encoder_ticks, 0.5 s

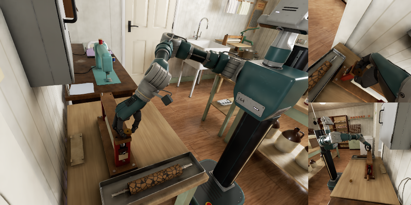R joints 105 32 -105 92 -111 64 -115, 643 -49 939, 0 0 -100, 100 5 0, 20, tips 15 29 124, 25 63 125, 5 64 125, -9 40 59, -21 41 53. Torso joints 600. Base. Camera 765 343 1339, -40 -74 -55, -90 42 10
3240,2409,857,3096,784,2772,740,20,15,29,124,25,63,125,5,64,125,-9,40,59,-21,41,53,600,0,0,2048

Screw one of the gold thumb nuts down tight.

3248,2367,847,3085,757,2873,914,4,19,63,109,21,46,119,5,48,117,-10,41,57,-21,42,51,600,0,0,2048
